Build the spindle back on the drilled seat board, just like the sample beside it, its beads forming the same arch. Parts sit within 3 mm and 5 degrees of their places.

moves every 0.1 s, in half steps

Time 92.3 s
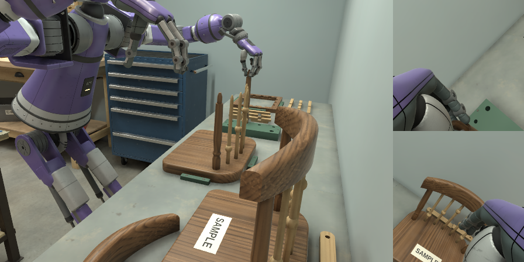C520 R486520393500600500593500464096t515488623i521606624m504606625r487607622e399509385 L560550559500600500419500559009t515467625i524444626m506442626r490460566e482519614

Lt500494498i499502499m500503498
Lt501489497i499502498m500505498r500500497
Lt501492498i499501498
L500496500t500493499i499503499r500500497
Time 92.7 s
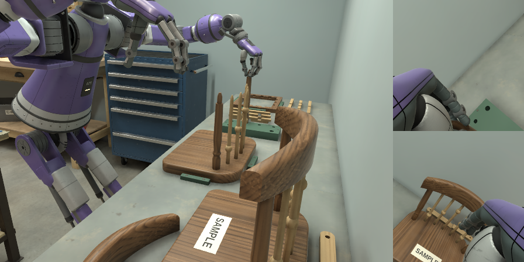C520 R486520393500600500593500464096t515488623i521606624m504606625r487607622e399509385 L560550559500600500419500559006t515466624i523447625m507442625r490460564e482519614

L500482500r500500497
L500466500t500493498m499505498
L500456500i500502499r500500497
L500454498t500492498r500499497
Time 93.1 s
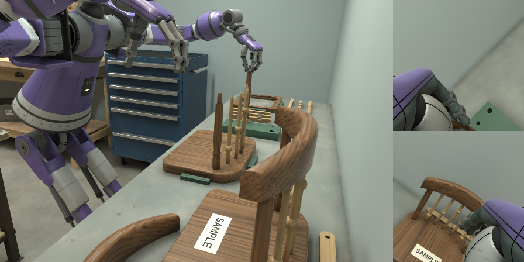C520 R486520393500600500593500464096t515488623i521606624m504606625r487607622e399509385 L560545559500600500419500559006t515466624i523447625m506443625r490460561e483518613

L498466492t500491497i500503498m500506497
L497480484t500490497r500499498
L495488477i499503499m500507497r500499498
L493492467
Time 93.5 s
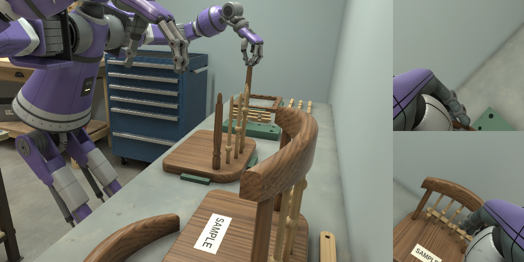C520 R486520393500600500593500464096t515488623i521606624m504606625r487607622e399509385 L560539556500600500419500559005t515465624i524448625m506443625r490458557e485518611

L489496455r500499499
L484498444
L479498429
L477498421
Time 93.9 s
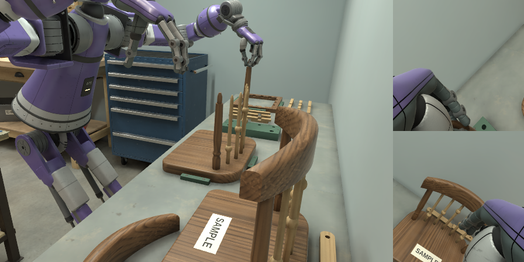C520 R486520393500600500593500464096t515488623i521606624m504606625r487607622e400509385 L557538546500600500419500559005t515465624i523447625m506443625r490457556e489519607

L476500417e529502465
L477500419e529500463
L478500423
L478500427
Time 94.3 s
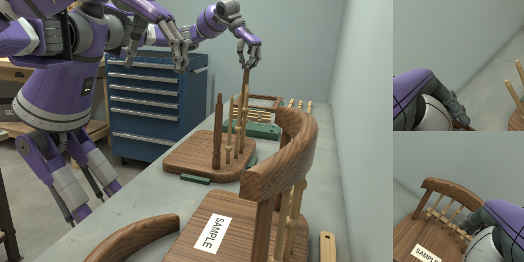C520 R486520393500600500593500464096t515488623i521606624m504606625r487607622e399509385 L552538526500600500419500559005t515465624i523447625m506443625r490457556e496520599

L483502438
L485502450
L490504461
L495506475
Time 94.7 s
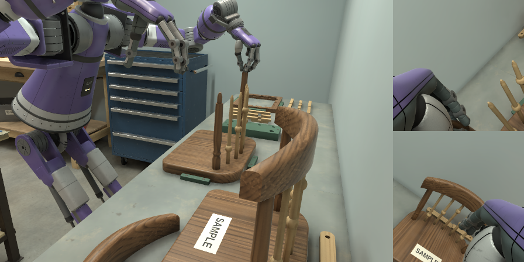C520 R486520393500600500593500464096t515488623i521606624m504606625r487607622e399509385 L549539514500600500419500559005t515465624i523447625m506443625r490457556e501521591

L497510484
L498514488t499491497i500502499r500499499
hold
hold
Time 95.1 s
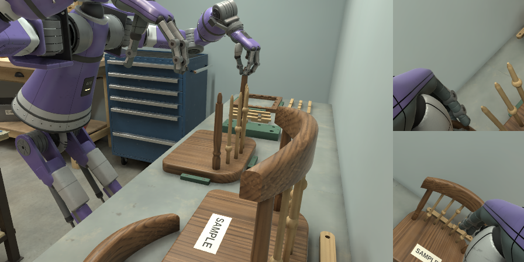C520 R486520393500600500593500464096t515488623i521606624m504606625r487607622e399509385 L548541512500600500419500559005t515465624i524448625m506443625r490457556e501522590

hold
hold
Li499501500m500508496r500501500
Lm500505498
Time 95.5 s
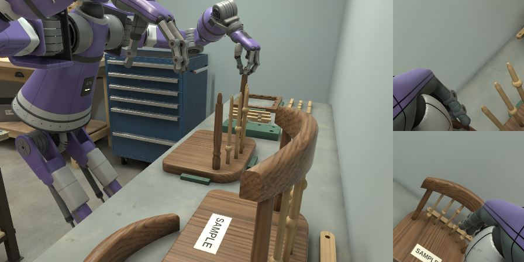C520 R486520393500600500593500464096t515488623i521606624m504606625r487607622e399509385 L548541512500600500419500559005t515465624i524447625m506443625r490457555e501522590

hold
Lr500501501
Lm499506497
Lr500501501
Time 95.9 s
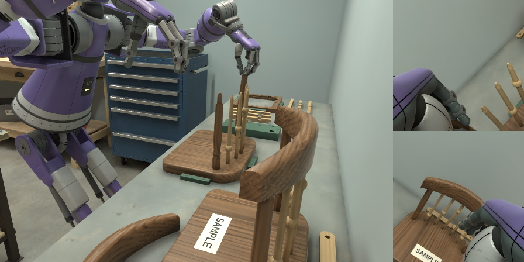C520 R486520393500600500593500464096t515488623i521606624m504606625r487607622e399509385 L548541512500600500419500559005t515465624i523447625m507442626r490458556e501522590

hold
hold
hold
L500500498
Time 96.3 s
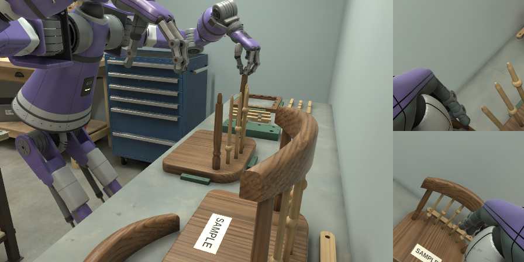C520 R486520393500600500593500464096t515488623i521606624m504606625r487607622e399509385 L548541512500600500419500559005t515465624i523447625m506442626r490458557e501522590

L499500496
L501502496
L501502496
L501500496
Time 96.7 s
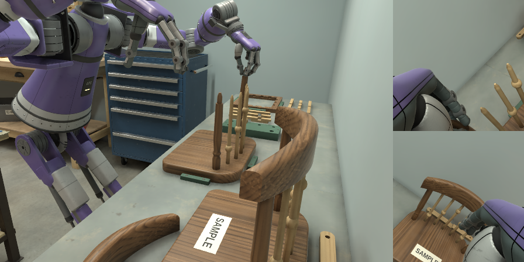C520 R486520393500600500593500464096t515488623i521606624m504606625r487607622e399509385 L548541511500600500419500559005t515465624i523447625m506442626r490458557e501522589

L501500496
L501500496
hold
L502500498
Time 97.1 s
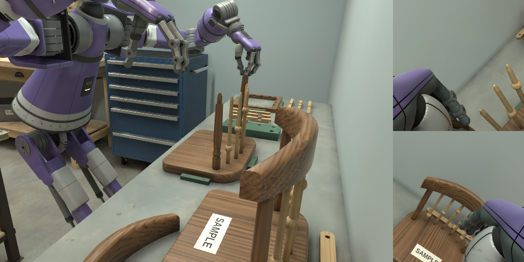C520 R486520393500600500593500464096t515488623i521606624m504606625r487607622e399509385 L548541510500600500419500559005t515465624i523447625m506442626r490458557e502522588

hold
hold
hold
hold
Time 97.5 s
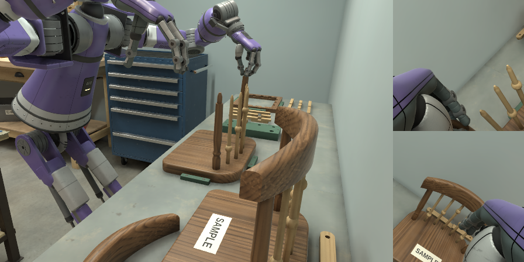C520 R486520393500600500593500464096t515488623i521606624m504606625r487607622e399509385 L549541510500600500419500559005t515465624i523447625m506442626r490458557e502522588

hold
hold
L500502502
L500506502
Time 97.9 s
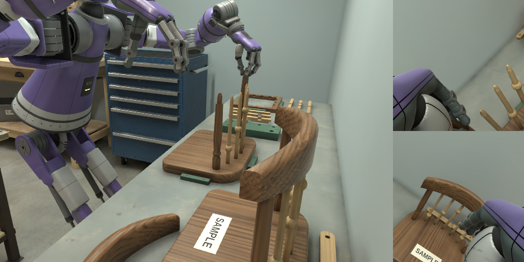C520 R486520393500600500593500464096t515488623i521606624m504606625r487607622e399509385 L549541510500600500419500559005t515465624i523447625m506442626r490458557e502522588

L500508502
L502508502
L502510502
L500514502
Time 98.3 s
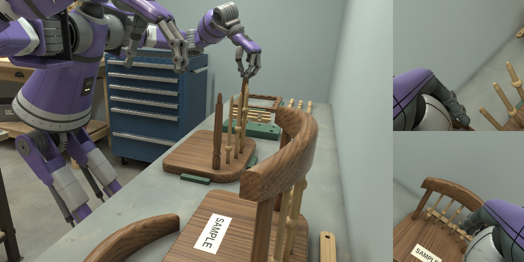C520 R486520393500600500593500464096t515488623i521606624m504606625r487607622e399509385 L549543510500600500419500559005t515464624i523447625m506442625r490458557e501523589

hold
Lr500501500
L500510500m500503499
hold
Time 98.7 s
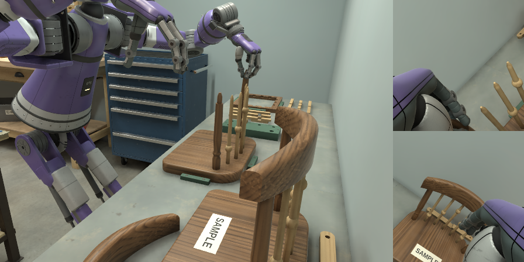C520 R485520393500600500593500464096t515488623i521606624m504606625r487607622e399509385 L549543510501600500419501559005t515464624i523447625m506442625r490459557e501523589

Lr500501501
L498506500m500504499
L498494500r500501501
L500484500
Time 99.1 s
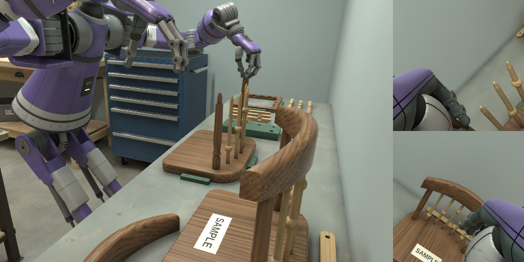C520 R485520393500600500593500464096t515488623i521606624m504606625r487607622e399509385 L549543510501600500419500559005t515464624i523447625m506442625r490460557e501523589

L500484500r500501501
hold
Lr500501501
Lr500501500
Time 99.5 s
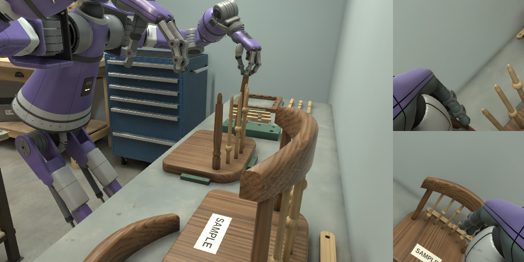C520 R486520393500600500593500464096t515488623i521606624m504606625r487607622e399509385 L549541511500600500419500559005t515464624i523447625m506441626r490461558e502522588

L500500502
hold
hold
hold
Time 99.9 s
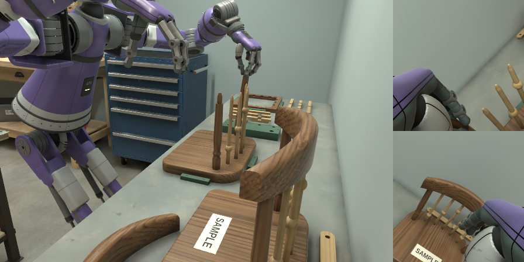C520 R486520393500600500593500464096t515488623i521606624m504606625r487607622e399509385 L549541511500600500419500559005t515464624i523447625m506441626r490462558e502522589

hold
hold
hold
hold
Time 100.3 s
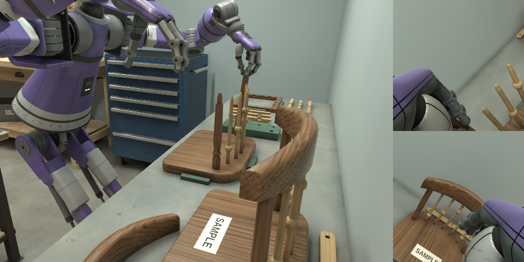C520 R486520393500600500593500464096t515488623i521606624m504606625r487607622e399509385 L549541511500600500419500559005t515464624i523447625m506441626r490462558e502522589

L498500502500500498500
L495500505499500496500
L493500506499500496500
L495500503499500494500
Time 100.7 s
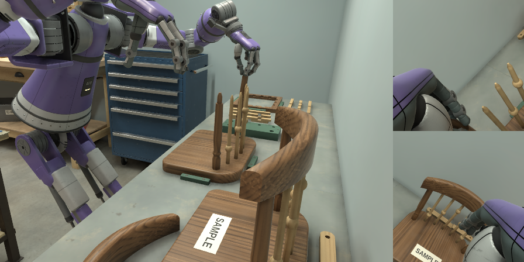C520 R486520393500600500593500464096t515488623i521606624m504606625r487607622e399509385 L548541512502600500419502559005t515464624i523447625m506441626r490462558e501523590

L495500503
L493500504497500496500
L495500505497500495500
L495500505499500494500e493494514
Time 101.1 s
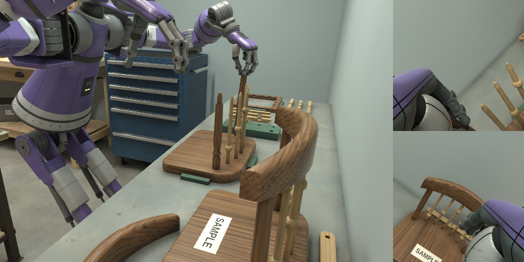C520 R486520393500600500593500464096t515488623i521606624m504606625r487607622e399509385 L547541512506600498419506559005t514464624i523447625m506441626r490462558e499523593

hold
L498500500
hold
hold
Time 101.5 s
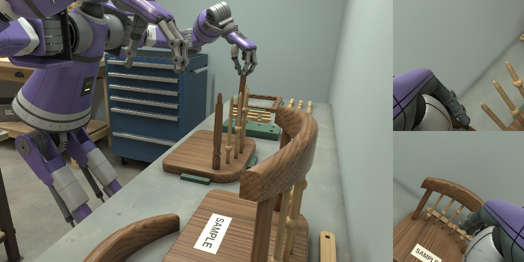C520 R486520393500600500593500464096t515488623i521606624m504606625r487607622e399509385 L547541513507600498420507559005t514464624i523447625m506441626r490462558e499522594

hold
hold
hold
hold
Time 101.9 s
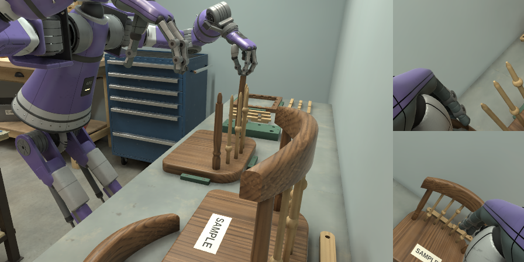C520 R486520393500600500593500464096t515488623i521606624m504606625r487607622e399509385 L547541513507600498420507559005t514464624i523447625m506441626r490462558e499522594

hold
hold
L502502500
L506506499
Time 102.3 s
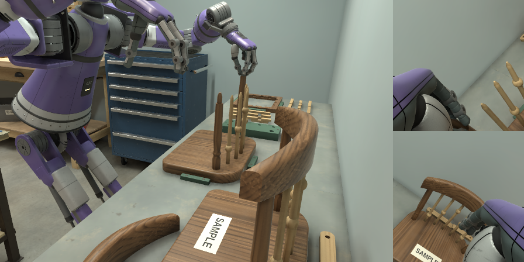C520 R486520393500600500593500464096t515488623i521606624m504606625r487607622e399509385 L547541513507600498420507559005t514464624i523447625m506441626r490462558e499522594

L508508498
L506508499
L504510499
L500512500
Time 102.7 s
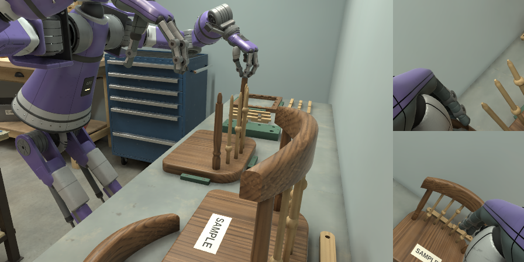C520 R486520393500600500593500464096t515488623i521606624m504606625r487607622e399509385 L548543512507600498420507559005t514464624i523447625m506441626r490462558e499523593

L500508500
L500504500
hold
hold
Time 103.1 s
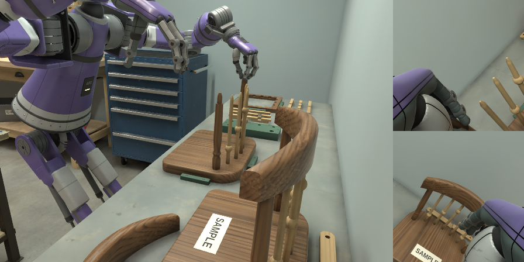C520 R486520393500600500593500464096t515488623i521606624m504606625r487607622e399509385 L548545512507600498420507559005t514464624i523447625m506441626r490462558e499524594

L498504500
L498512498
L498520498
L496522499
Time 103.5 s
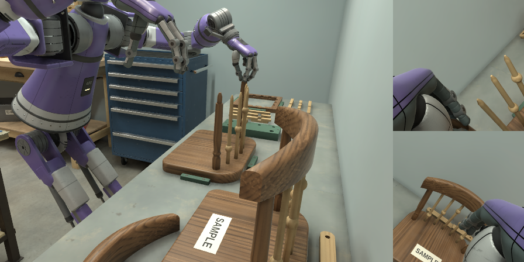C520 R486520393500600500593500464096t515488623i521606624m504606625r487607622e399509385 L548547512507600498419507559005t514464624i523447625m506441626r490462558e498525594

L498518498
L500512500
L500506500
hold
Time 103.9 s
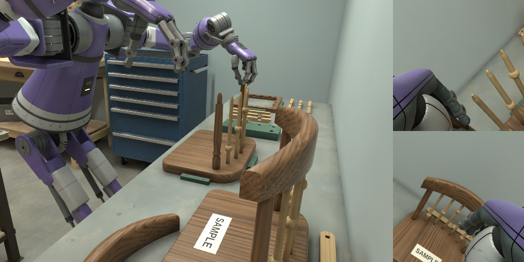C520 R486520393500600500593500464096t515488623i521606624m504606625r487607622e399509385 L547550512507600498419507559005t514464624i523447625m506441626r490462558e498526594

hold
Lt500506500i500501500m500501500
L500500500i500501500m500501500
Lt501505500i500500499m500500499
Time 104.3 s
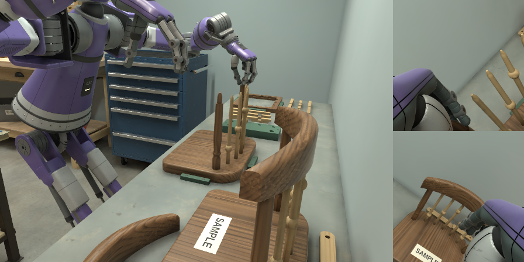C520 R486520393500600500593500464096t515488623i521606624m504606625r487607622e399509385 L547550512507600498420507559009t514469624i524447625m506442626r490462558e498526594

Lt501507500i500499500m500499500
Lt499508500i500499500m500499500
Lt498507500
hold
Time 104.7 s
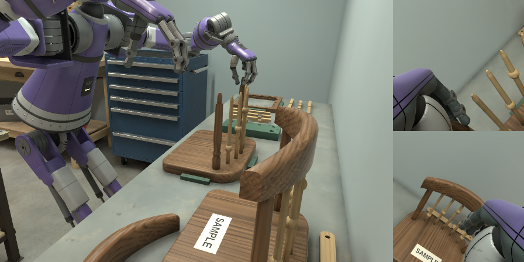C520 R486520393500600500593500464096t515488623i521606624m504606625r487607622e399509385 L547550512507600498420507559018t514476624i524446625m506441626r490462558e498526594

hold
hold
L502500500t501494501i500496501m501495500r500499504
L504490497t502496501i500487500m501493500r500498508
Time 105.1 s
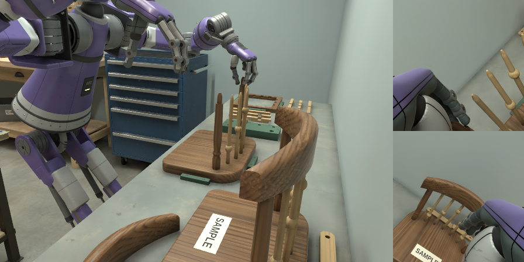C520 R486520393500600500593500464096t515488623i521606624m504606625r487607622e399509385 L547550512507600498419507559019t513476624i524446625m506440626r490462559e498526594

L502454498i500488500r500498507
L500418498m500497500
L499420488
L498448472500500502500
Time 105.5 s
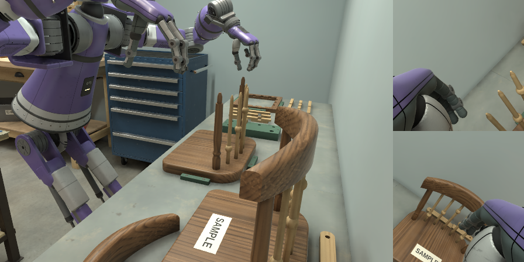C520 R485520393500600500593500464096t515488623i521606624m504606625r487607622e399509385 L548535510507600498420507559024t515473625i524434625m507434626r490460566e501521591

L495478448501500504500
L495500426501500504500e529490435
L493512409503500505500
L492514404501500506500
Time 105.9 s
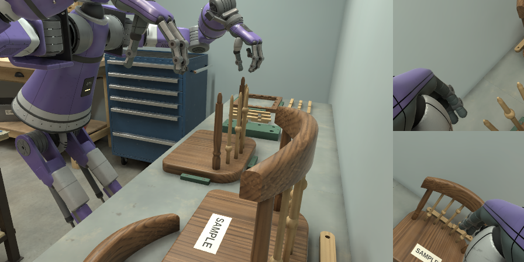C520 R486520393500600500593500464096t515488623i521606624m504606625r487607622e400509385 L546535493503600499419503559025t515473625i524434625m506434626r490460566e507519577

L493516408501500504500
L492524416501500504500
L494536440
L496548462500500502500
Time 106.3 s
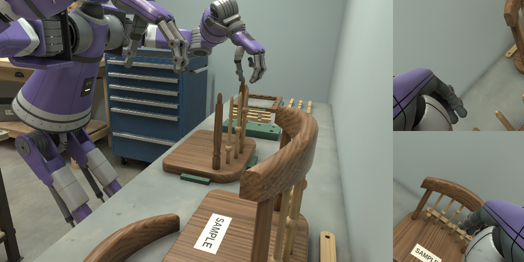C520 R486520393500600500593500464096t515488623i521606624m504606625r487607622e400509385 L545542477500600500419500559025t515473625i524434625m506434626r490460566e510521561

L499554484
L499554496
L500546500e496518509
L500536500
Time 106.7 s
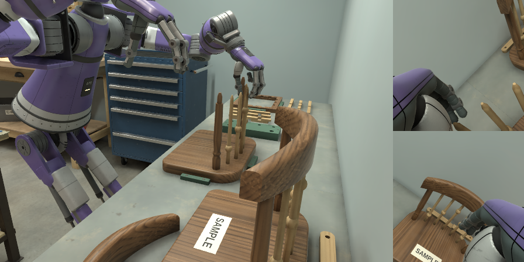C520 R486520393500600500593500464096t515488623i521606624m504606625r487607622e399509385 L545552476500600500419500559025t515473625i524434625m506434626r490460566e509526561

L500520500
hold
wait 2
Lt500493500i500505500m500506500
hold
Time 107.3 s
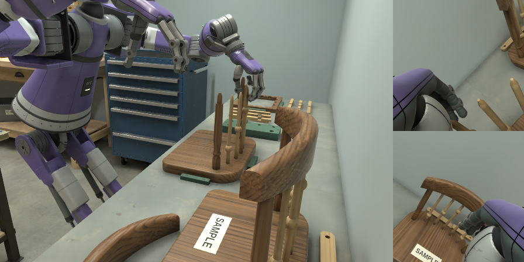C520 R486520393500600500593500464096t515488623i521606624m504606625r487607622e399509385 L545554476500600500419500559022t515472625i524435625m506435626r490460566e509527561

Lt500493500i500505500m500506500
Lt500494500i500505500m500506500
Lt500495500i500505500m500506500
Lt500495500i500506500m500506500
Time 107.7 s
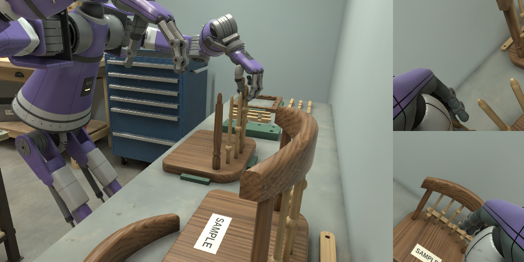C520 R486520393500600500593500464096t515488623i521606624m504606625r487607622e399509385 L545554476500600500419500559007t515464625i524441626m507443626r490460566e509527561

Lt500499500i500506500m500501500
Li500506500m500500499
Lt500494498i500501499m500504498
Lt500490497i499501498m499507497r500500498
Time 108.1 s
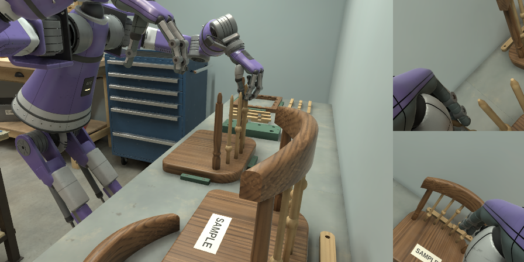C520 R486520393500600500593500464096t515488623i521606624m504606625r487607622e399509385 L545554476500600500419500559003t516463625i524448626m507443626r490460566e509527561

Lr500500497
Li500501499m499506498
Lt499493498r500500497
Lr500500497
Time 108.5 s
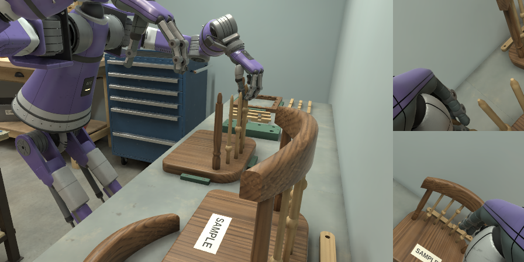C520 R486520393500600500593500464096t515488623i521606624m504606625r487607622e399509385 L545554476500600500419500559001t516461625i524447624m506444626r490460563e509527561

hold
Lm500503499r500501500
Lr500501500
hold
Lm500504498r500501500
Lr500501499
Lm500503499
hold
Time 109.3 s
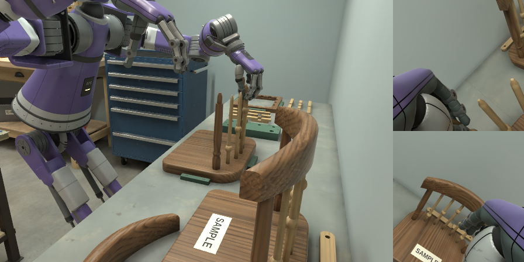C520 R486520393500600500593500464096t515488623i521606624m504606625r487607622e399509385 L545554476500600500419500559000t516461625i524447624m506444626r490462561e509527561

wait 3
L498500502m500503499r500501501
hold
L498500500
L496500501r500501501
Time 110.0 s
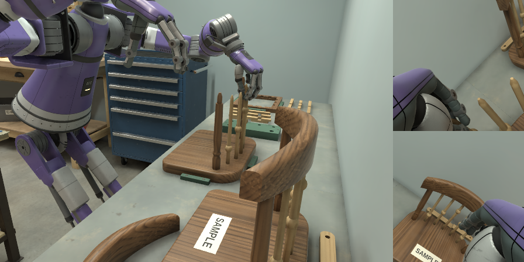C520 R486520393500600500593500464096t515488623i521606624m504606625r487607622e399509385 L545554476500600500419500559000t516461624i524447624m506443627r490463561e509527562

hold
hold
hold
E491498
E468493
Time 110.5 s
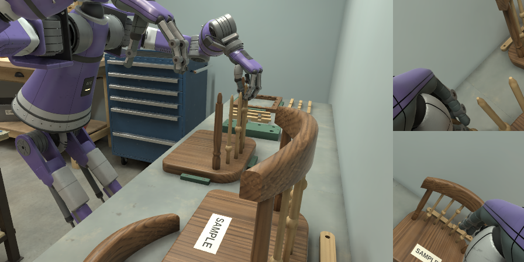C520 R486520393500600500593500464096t515488623i521606624m504606625r487607622e399509385 L544554476500600500419500559000t516460624i524447624m506443627r490464562e509527562

E441487
E425483
E431485
hold
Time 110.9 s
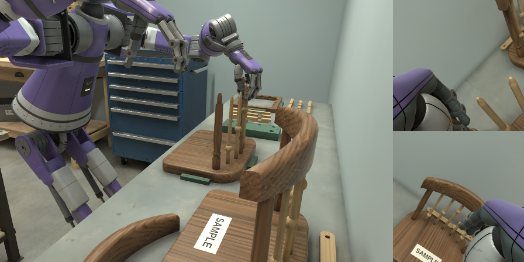C520 R486520393500600500593500464096t515488623i521606624m504606625r487607622e399509385 L544554476500600500419500559000t516460624i524447624m506443627r490464562e509527562

hold
hold
hold
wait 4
Rr500497501
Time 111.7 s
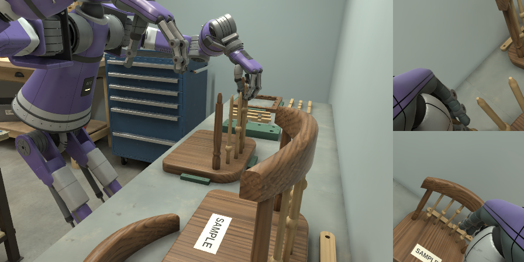C520 R486520393500600500593500464096t515488623i521606624m504606625r487607622e399509385 L544554476500600500419500559000t516460624i524447624m506443627r490464562e509527562

Ri501500500m501500500r500476499
Ri502500500m502500500r501442481
Ri502500500r502440455
Rr503462450
